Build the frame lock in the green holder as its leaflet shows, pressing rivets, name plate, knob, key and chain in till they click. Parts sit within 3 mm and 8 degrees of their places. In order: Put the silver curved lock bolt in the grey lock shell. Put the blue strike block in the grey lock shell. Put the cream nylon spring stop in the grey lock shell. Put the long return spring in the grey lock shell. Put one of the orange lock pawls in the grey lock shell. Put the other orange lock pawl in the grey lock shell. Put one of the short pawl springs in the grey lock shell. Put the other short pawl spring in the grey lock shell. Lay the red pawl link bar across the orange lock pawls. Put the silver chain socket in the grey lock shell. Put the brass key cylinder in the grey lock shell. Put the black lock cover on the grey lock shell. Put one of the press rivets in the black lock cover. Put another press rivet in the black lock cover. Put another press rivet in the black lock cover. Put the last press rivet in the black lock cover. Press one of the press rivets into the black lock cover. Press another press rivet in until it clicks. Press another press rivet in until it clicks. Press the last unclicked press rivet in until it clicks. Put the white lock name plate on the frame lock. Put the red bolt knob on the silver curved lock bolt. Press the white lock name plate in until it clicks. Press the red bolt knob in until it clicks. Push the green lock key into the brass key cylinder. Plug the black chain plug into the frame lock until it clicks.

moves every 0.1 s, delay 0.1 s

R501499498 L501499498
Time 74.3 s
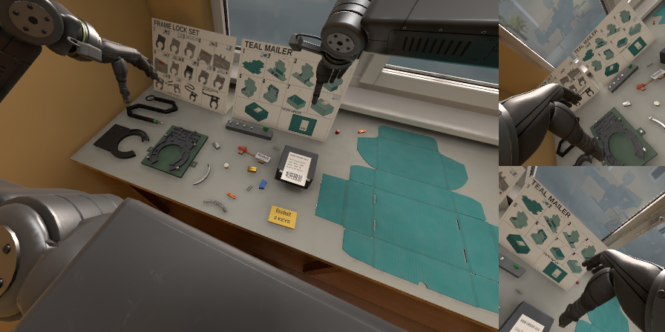C558 R544570355500600500540500592080t513490603i518589604m503590605r489590602l476588586e585515276 L434566350500600500460500408081t513510603i518411604m503410605r489410602l476412586e379554278

L500500499
L499502502501498500500
L498506507503495500500
L496512513505492500500e500508499
R500500499 L495517519508489500500e501513500
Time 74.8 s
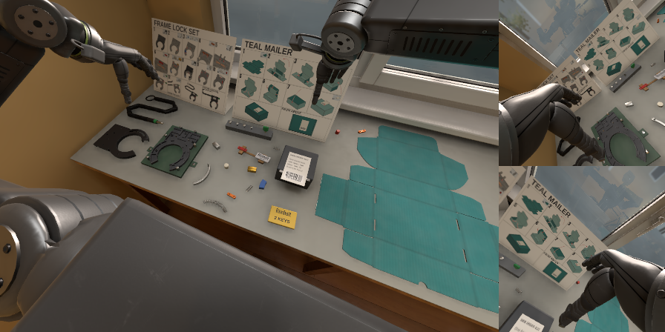C558 R544570355500600500540500592080t513490603i518589604m503590605r489590602l476588586e585515276 L433568352500600501463501407081t513510603i518411604m503410605r489410602l476412586e379555278

L494522525511487499500e502518500
L496526528513486499500e502521500
L500528530516486498500e504524502
L506529530518488498500e506526504
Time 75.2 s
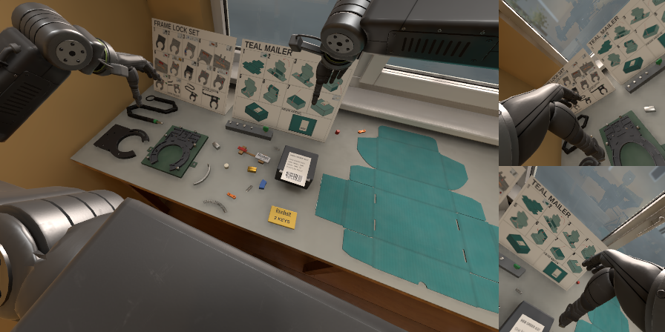C557 R544572352500600500541500591080t513490603i518589604m503590605r489590602l476588586e584516274 L432576359500599513476513404081t513510603i518411604m503410605r489410602l476412586e379560277

L515529528520492497500e508528505
L524527525521496496500e510529507
L535524521522500495500e511530508
L545521516522504494500e513529511
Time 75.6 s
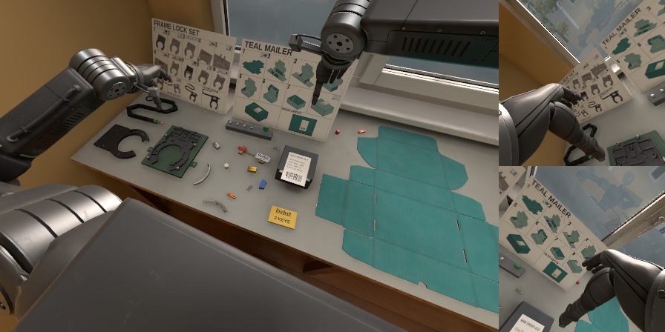C558 R544571355500600500540500592080t513490603i518589604m503590605r489590602l476588586e585515276 L436585372501594534487534407081t513510603i518411604m503410605r489410602l476412586e382568280

L554516510522509494500e514528512
L560512503520512494500e515525513
L562508496519514493500e516523513
L560505491516515494500e514519512
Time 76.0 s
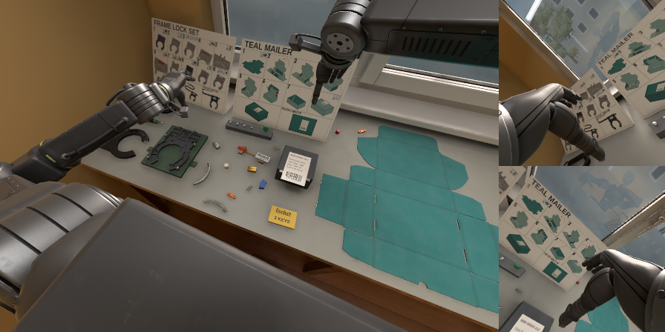C558 R544570355500600500540500592080t513490603i518589604m503590605r489590602l476588586e585515276 L454590376511583555482556419081t513510603i518411604m503410605r489410602l476412586e387577284

L554503488513515494500e513516511
L545501488511514496500e510511509
L534501489508511496500e507508507
L521500492
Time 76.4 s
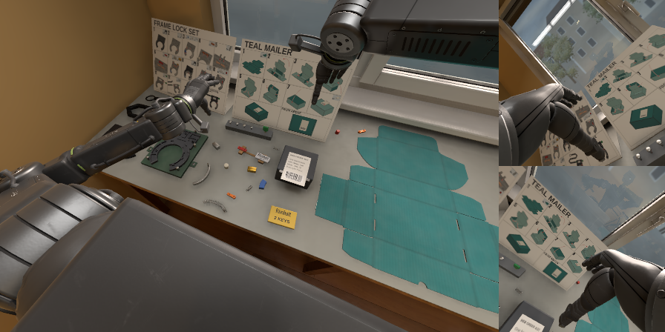C558 R543571355500600500540500592080t513490603i518589604m503590605r489590602l476588586e584515276 L471591374524573564474568432081t513510603i518411604m503410605r489410602l476412586e391582288

hold
L504499497
hold
hold
hold
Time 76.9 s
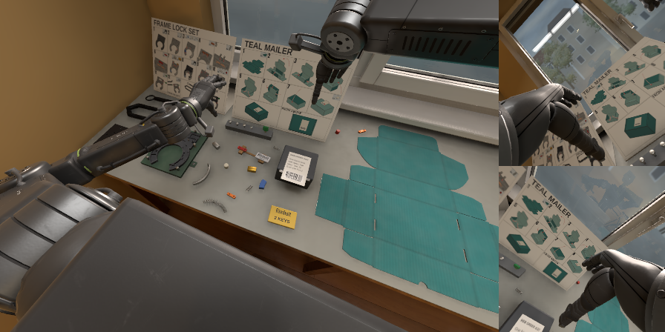C558 R543570355500600500540500592080t513490603i518589604m503590605r489590602l476588586e584515276 L475591372528571564472570435081t513510603i518411604m503410605r489410602l476412586e392584289

hold
hold
L500498498
hold
hold
L501499498
L501499498
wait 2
Le502504498
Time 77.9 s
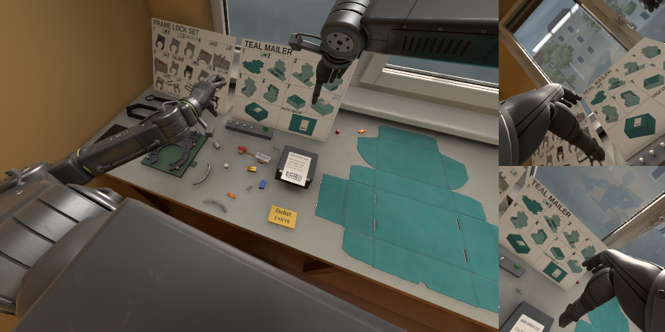C558 R543570355500600500540500592080t513490603i518589604m503590605r489590602l476588586e584515276 L475591372528571564472570435081t513510603i518411604m503410605r489410602l476412586e392583289

Le509520492
Le518537485
Le527548481
Le533551480
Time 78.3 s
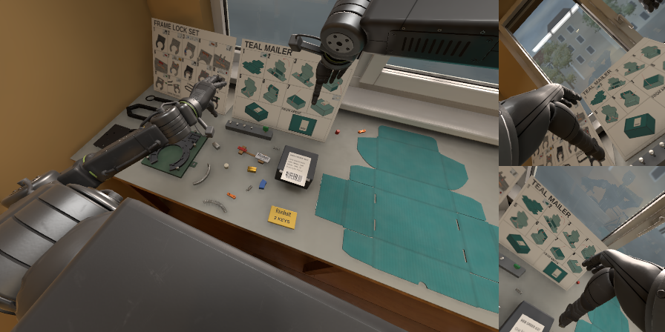C558 R543571355500600500540500592080t513490603i518589604m503590605r489590602l476588586e584515276 L475591372528571564472570435081t513510603i518411604m503410605r489410602l476412586e394589287

Le539550480
Le545548481
Le550545482
Le551539485
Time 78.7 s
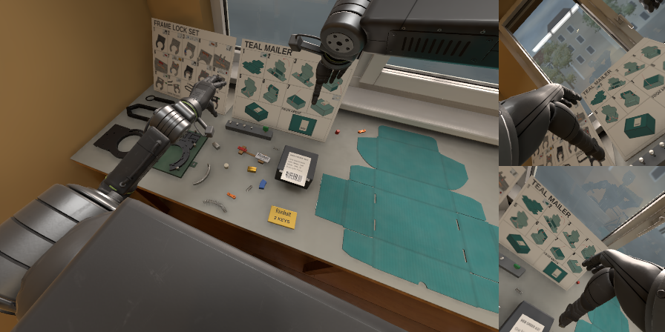C558 R543571355500600500540500592080t513490603i518589604m503590605r489590602l476588586e584515277 L475591372528571564472570434081t513510603i518411604m503410605r489410602l476412586e406605280

Le538526490
hold
hold
hold
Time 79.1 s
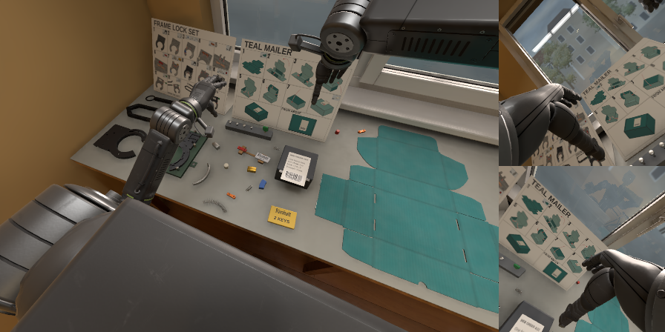C558 R543571355500600500540500592080t513490603i518589604m503590605r489590602l476588586e584515277 L475591372528571564472570435081t513510603i518411604m503410605r489410602l476412586e419615276

hold
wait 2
B498505502
B494512505
B489521508
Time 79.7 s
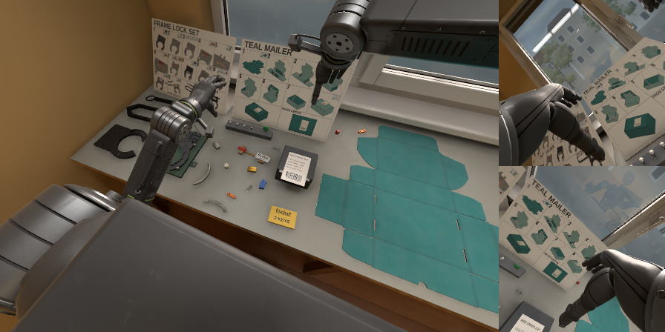C558 R543571355500600500540500592080t513490603i518589604m503590605r489590602l476588586e583515277 L475591372528571565472570435081t513510603i518411604m503410605r489410602l476412586e419616276

B484530511
B480539514
B477545517
B474551520
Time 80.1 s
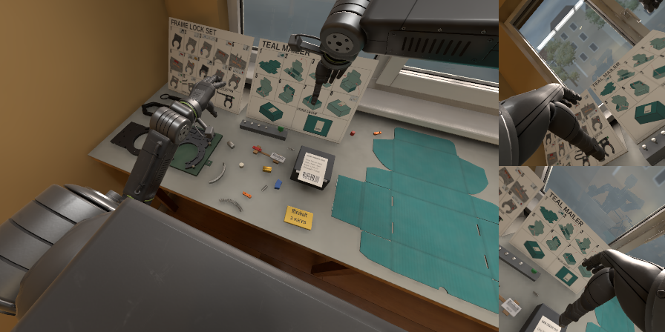C558 R543574353500600500541500591080t513490603i518589604m503590605r489590602l476588586e583518274 L475594370529571564471570435081t513510603i518411604m503410605r489410602l476412586e418619275

B471555521
B469559522
B468561523
B467561524
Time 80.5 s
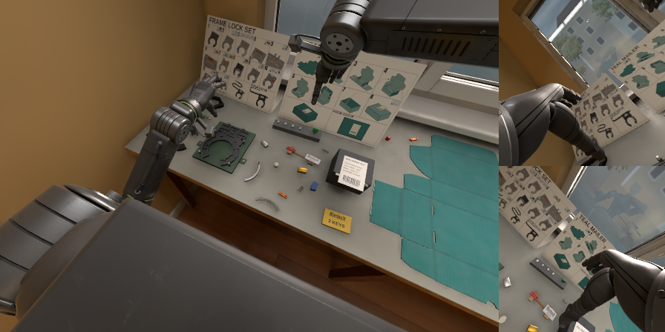C558 R541571352500600500540500592080t513490603i518589604m503590605r489590602l476588586e582515274 L473592369528571564472570435081t513510603i518411604m503410605r489410602l476412586e417616273

B468560524
B469559523
B471556521
L501499499 B473551519
